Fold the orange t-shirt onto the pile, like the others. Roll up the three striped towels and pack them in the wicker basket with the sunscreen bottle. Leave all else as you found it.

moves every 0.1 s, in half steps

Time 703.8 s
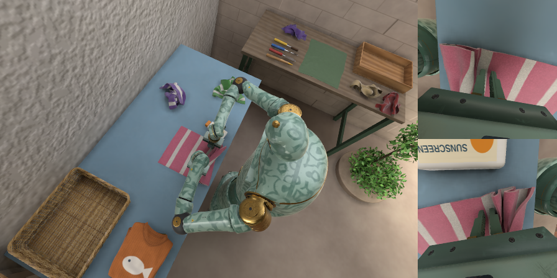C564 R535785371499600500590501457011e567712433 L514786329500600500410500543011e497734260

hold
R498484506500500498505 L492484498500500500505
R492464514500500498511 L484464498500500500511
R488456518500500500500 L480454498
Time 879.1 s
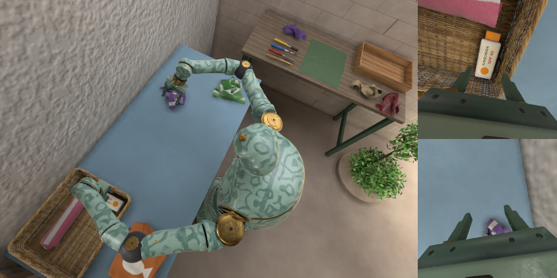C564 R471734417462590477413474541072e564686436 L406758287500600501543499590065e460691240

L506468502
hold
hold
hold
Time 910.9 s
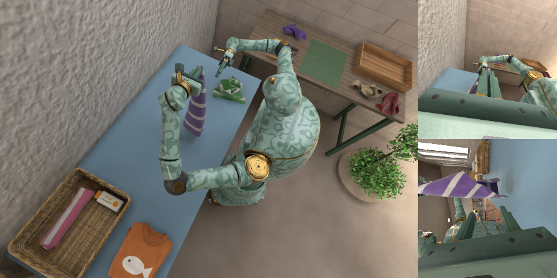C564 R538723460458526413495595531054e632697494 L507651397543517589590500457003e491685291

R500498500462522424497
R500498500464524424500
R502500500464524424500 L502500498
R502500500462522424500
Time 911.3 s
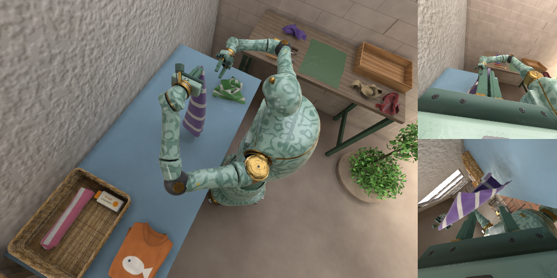C564 R538724460458526413546589504051e632697494 L507651397543517589590500457003e491685291

R498502496464520428500
R478520474474514450500
R458538452484508476497e460510504
R448546444486504486497e446514504
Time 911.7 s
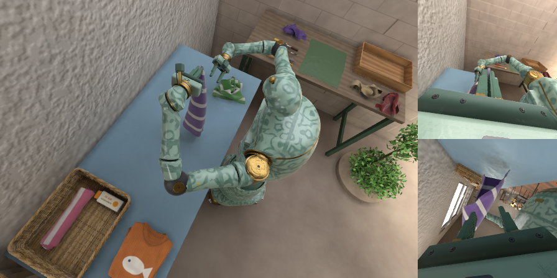C564 R532729453458523412576562480048e626698494 L507651397543517589590500457003e491685291

R448546444488504488500
R448548444488506488500
R450546444488506488500
R450546444488504488500
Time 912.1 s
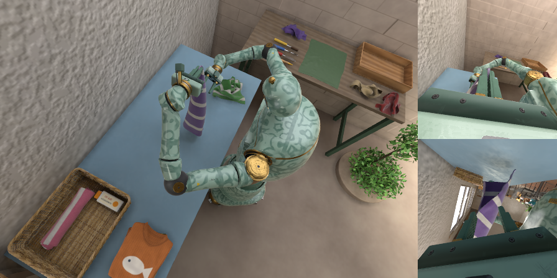C564 R520740441458519411581551472048e613704494 L507651397543517589590500457003e491685291

R450546446490504488500
R458538448492504490500
R466528452492504494500
R472524454492502494500
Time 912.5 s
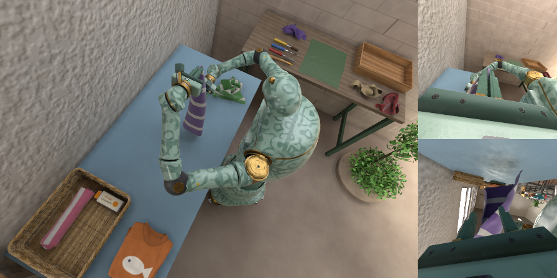C564 R511748430458515411584543467048e602711491 L507651397543517589590500457003e491685291

R472522456494502494500
R470522454494502494500
R472524456492502496497
R472524456492502496500
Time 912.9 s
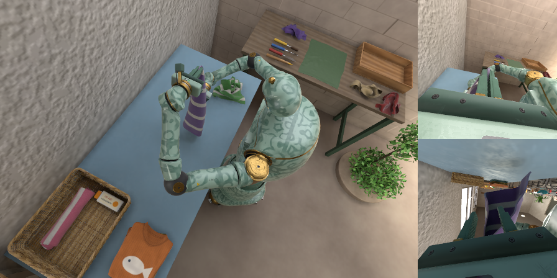C564 R505753420457511410586537464045e594717487 L507652397543517589590500457003e491685291

R474522458494502494500
R484512474496502496500
R496504492
hold
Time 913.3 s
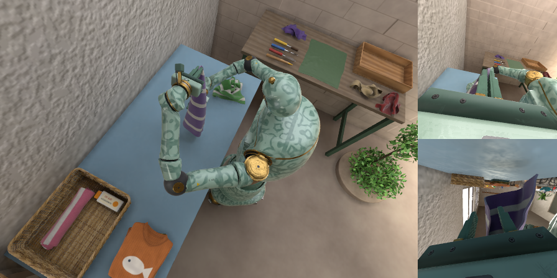C564 R502756415457510410586534462045e589720484 L507651397543517589590500457003e491685291

hold
hold
hold
hold
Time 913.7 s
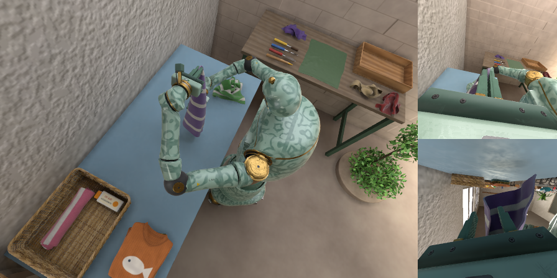C564 R502756415457510410586534462045e589720484 L507652397543517589590500457003e491685291

hold
hold
hold
hold
hold
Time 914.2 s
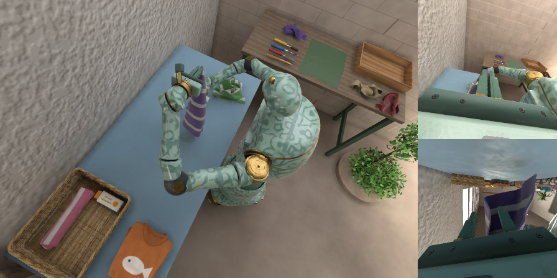C564 R502756415457510410586534462045e589720484 L507652397543517589590500457003e491685291

hold
hold
hold
hold
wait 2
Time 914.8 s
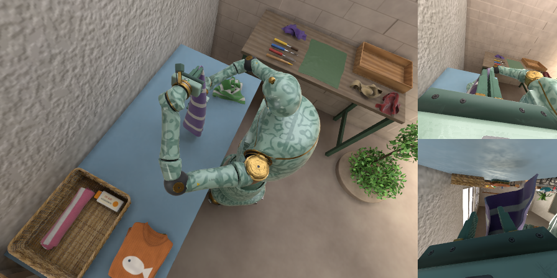C564 R502756415457510410586534462045e589720484 L507651397543517589590500457003e491685291

hold
hold
hold
hold
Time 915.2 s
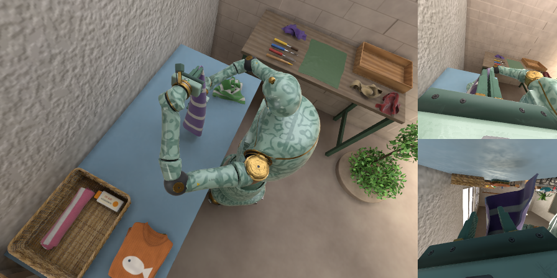C564 R502756415457510410586534462045e589720484 L507652397543517589590500457003e491685291

hold
hold
hold
hold
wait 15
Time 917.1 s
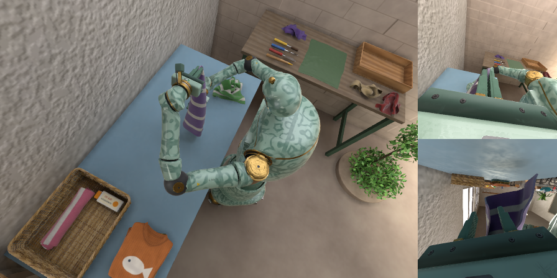C564 R502756415457510410586534462045e589720484 L507652397543517589590500457003e491685291

hold
hold
hold
hold
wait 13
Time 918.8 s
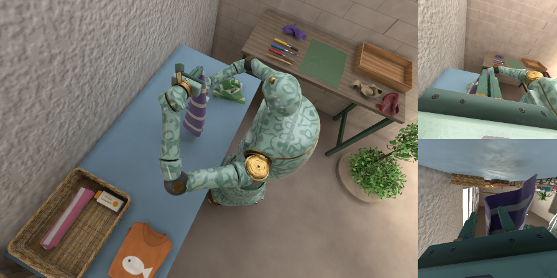C564 R502756415457510410586534462045e589720484 L507652397543517589590500457003e491685291

R494498486
R486498470
R482500464
R484500466e476500486
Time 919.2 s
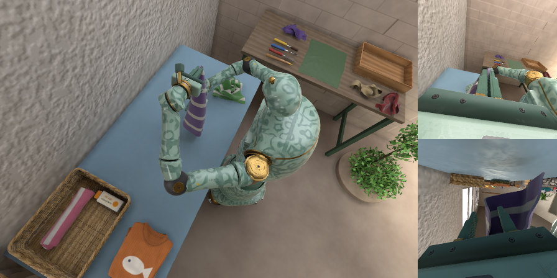C564 R499756410457510410586534463045e586721482 L507652397543517589590500457003e491685291

R484498468
R486498468
R490500480
hold
